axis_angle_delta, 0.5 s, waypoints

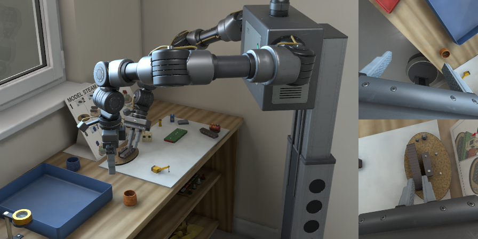R 555 -314 50, 26 42 -87, 85 -52 0, 17. L 612 215 276, 0 0 -100, 0 -100 0, 110. Base. Camera 529 1555 1034, -9 -90 -42, -100 9 0

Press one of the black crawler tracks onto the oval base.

right position: -0.1 0.0 -0.5; rotation: 0.33 -0.89 -0.33 0.1; gripper: 0.0
left position: 0.0 0.0 0.0
base: 0.1 0.0 0.0
